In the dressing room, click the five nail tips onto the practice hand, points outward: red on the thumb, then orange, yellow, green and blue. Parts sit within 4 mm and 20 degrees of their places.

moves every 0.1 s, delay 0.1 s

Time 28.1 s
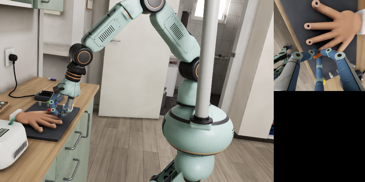C516 R433598472475597495432487572010t500487646i510506645m488507646e506478503

R500504500i482489488
R500505500
R500505500
R500505500
R500505500
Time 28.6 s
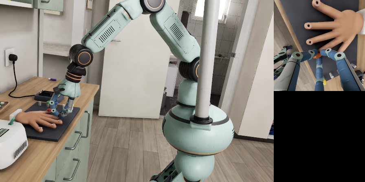C516 R433598472475597495432487572010t500487646i510505645m488507645e506478503

hold
hold
R499505500
R499506500
Rt499518490m520485486
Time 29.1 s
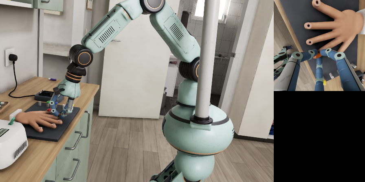C516 R433598472475597495432487572010t500487646i510505645m488507645e506478503

hold
R500504500
R500503500
R500502500
Rt499514493i486492492m515488490
Rt500505498i495497498m505496497
Rt500499500i501500500m499500500
Rt500497500i503501500m498502500
R499502500t500496500i504502500m497502500
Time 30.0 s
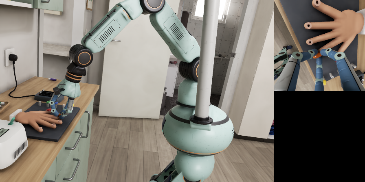C516 R433598472475597495432487572012t500486647i511506646m487508646e506478503

Ri503502500
R500501500t500498500m498501500
Ri504502501m500499500
R500500500i504502502m500499500
R499495500500498498500i504503502
R499490500501497496500t500505500i500501502m503499501
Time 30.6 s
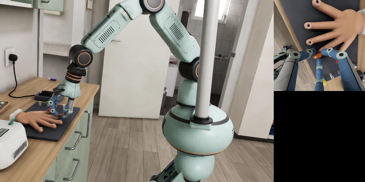C516 R433598472476597495431487571019t500481646i514507645m484509646e506478503

R499488500502495493500i498499501
R500489500503489491500t500505500i496498500m503499500
R500493500506472494500t500505500i496498500m504497500
R500497500507455499500t500505500i496498500m504497500
R500500500507447502500t500505500i496498500
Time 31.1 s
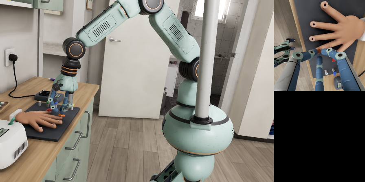C516 R433593472487599497411490545010t500488647i512507646m488507646e505479503

R500500500507448501500t500505500i496498500m504498500
R500501500505463496500t500505500i496498500m504498500
R499502500504481491500t500504500i496498500m504498500
R499504500503491491500i495497500m505497500
R499505500502494493500t500504498i496497498m504497498
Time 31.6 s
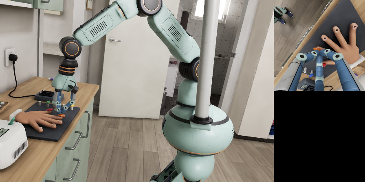C516 R434594472494600498402494481001t500494647i508505647m492505647e503482502

R500507500t500506497i494496496m506496496
R500508500i494496496m506496496
R501509500t500508496i491494495m509494495
R501511500
R501512500
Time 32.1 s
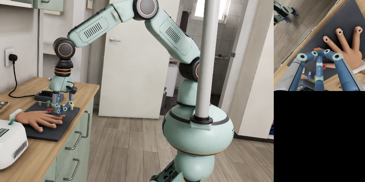C516 R433595472500600500403500476000t500494647i507505647m492505647e500485501

R501511500
hold
hold
R501506500
R501501500
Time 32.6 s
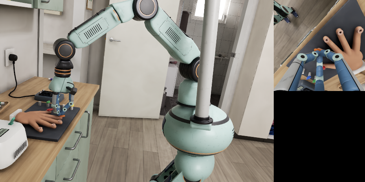C516 R433596472500600500403500476000t500496646i507506647m492506648e500485501

R501494500499499499500
R501487502497497500500m509494495
R501484507496495501500t500501498i497497496m504497496
R502486514496494501500t500492500i505502499m495502499
R504487524496493501500t500486500i511505500m490505500
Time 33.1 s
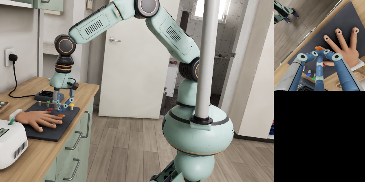C516 R434591473500600496404499471000t500494647i506505647m493505647e502482503

R506487535495493501500t500487500m490506500
R507488541495494501500t500491500
R506490542496494501500i504502500m496502500
R505492538496494500500
R505493533496494500500
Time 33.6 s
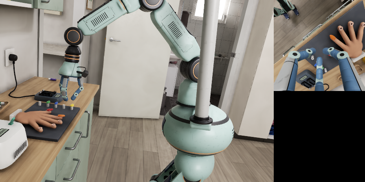C516 R436584493499599487409494459024t500480647i517510647m483510647e507474517

R504496524497494500500
R502497514498496501500
R501499506499498500500
hold
R500501500500500500500
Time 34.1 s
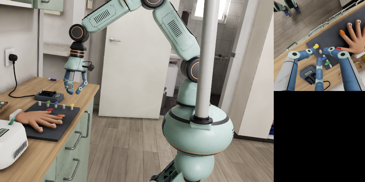C516 R437582502500598482412491453025t500479647i518510647m482510647e509472521

hold
hold
hold
R500506500
R500513500
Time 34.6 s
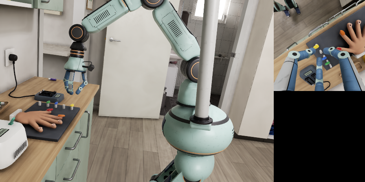C516 R437583502500598482412491453025t500479647i518510647m482510647e508473521

R500520500
R500524501
R500524501
R500521500
R500516500
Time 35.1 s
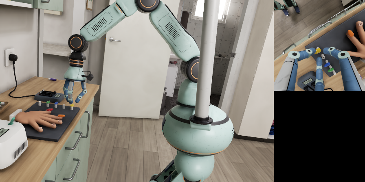C516 R437594502500598482412491453025t500479647i518510647m482510647e504476521

R500509500
R500505500
R500503500
hold
hold
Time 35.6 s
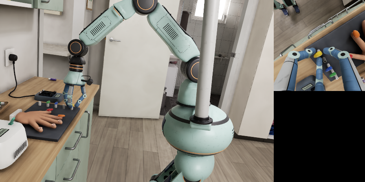C516 R437598502500598482412491453025t500479647i518510647m482510647e502479521

Rt500505500i496498500m504498500
hold
Rt500505500i495497500m504497500
Rt500505500i495497500m505497500
Rt500503500i495497500
Rt500501499i499499499m502499499
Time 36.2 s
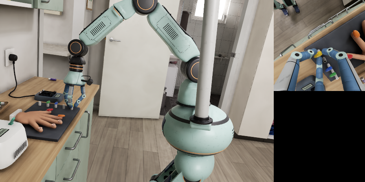C516 R437598502500598482412491453016t500484647i514508647m486508647e502479521

Rt500504498i495497497m506497497
Rt500506497i492496495m508495495
R500500500i493496496
R500498500m507495496
hold
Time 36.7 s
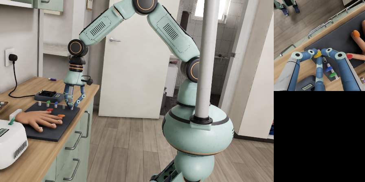C516 R437598502500598482412491453013t500485647i512507646m488508647e502479521

R500499500t500506497
hold
hold
R500498500
R500495500500502500500
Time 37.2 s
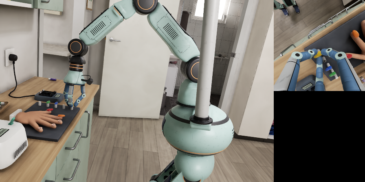C516 R437598502500598482412491453013t500485646i512507646m488508647e502479521

R500491500499510500500
R501489499499519501500
R501489494499527501500
R501490487499532501500i494497497m506494496
R500491476499533501500
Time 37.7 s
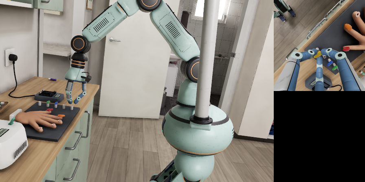C516 R437593501494598482403490478013t500485646i512507646m488508647e506475521

R501493467499533501500
R501496461499534502500
R501499458498535502500
R501502458498535501500
R501504459498534501500
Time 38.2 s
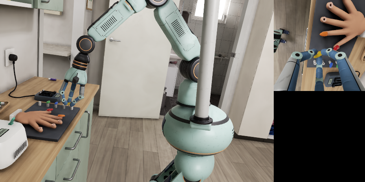C516 R438590484482598488409488539013t500485646i512507646m487507646e511471512

R500504463498534502500
R500504467498534502500
R500503477499529501500
R500502486499523501500
R500501494499513501500
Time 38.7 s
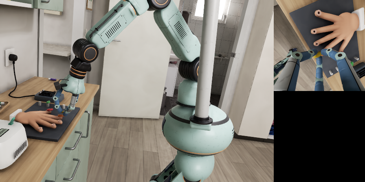C516 R439592466475597499447487584013t500485646i512507646m487507646e511474500

hold
hold
hold
hold
R498502497t500507497i493496497m508493496
R496504494500500499500i493495496m508493495
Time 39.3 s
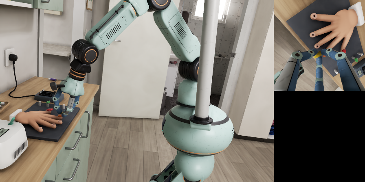C516 R439592465474597501457488589013t500485646i512507646m487507646e511475498

R495507493
R495508494
R497507497
R499505499i494496497
R500504500
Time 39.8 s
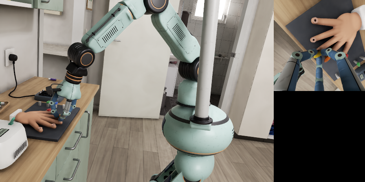C516 R437596462475597501457488589012t500485646i511506646m487507646e508478496

R500503500
R500503500
R500503500
hold
hold
